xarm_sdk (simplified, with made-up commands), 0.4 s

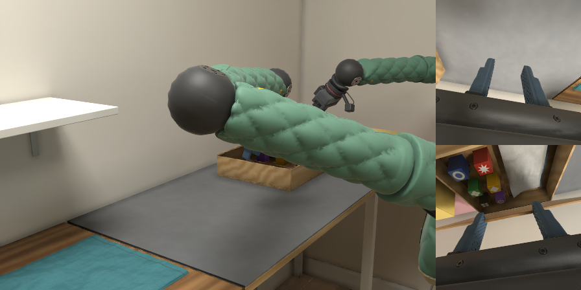R 648 -261 220, 62 0 -78, 0 100 0, 70. L 624 142 191, 34 0 -94, 0 100 0, 41. Base. Camera -120 1277 564, 59 -77 -25, -80 -60 -1
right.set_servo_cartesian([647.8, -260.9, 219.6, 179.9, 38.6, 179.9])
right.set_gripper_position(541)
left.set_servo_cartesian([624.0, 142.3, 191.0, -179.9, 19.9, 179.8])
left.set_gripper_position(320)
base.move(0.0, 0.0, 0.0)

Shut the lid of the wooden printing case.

right.set_servo_cartesian([626.6, -260.5, 162.8, 179.9, 39.8, 179.9])
right.set_gripper_position(502)
left.set_servo_cartesian([624.0, 142.4, 191.0, -179.8, 19.9, 179.9])
